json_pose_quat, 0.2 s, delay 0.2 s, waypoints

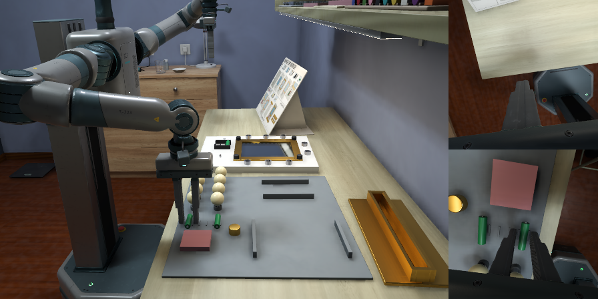R 413 -604 23, 0 0 -100, -100 -1 0, 25. L 403 338 302, 0 0 -100, 0 -100 0, 0. Base. Camera 557 -1406 512, -6 93 -36, 100 5 -3
{"right": {"position": [0.413, -0.604, 0.023], "rotation": [0.001, 0.709, -0.705, 0.001], "gripper": 0.025}, "left": {"position": [0.403, 0.338, 0.302], "rotation": [0.001, 1.000, 0.002, 0.001], "gripper": 0.000}, "base": [0.000, 0.000, 0.000]}

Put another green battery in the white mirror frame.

{"right": {"position": [0.413, -0.604, 0.024], "rotation": [0.001, 0.706, -0.708, -0.002], "gripper": 0.000}, "left": {"position": [0.402, 0.338, 0.302]}, "base": [0.000, -0.001, 0.000]}
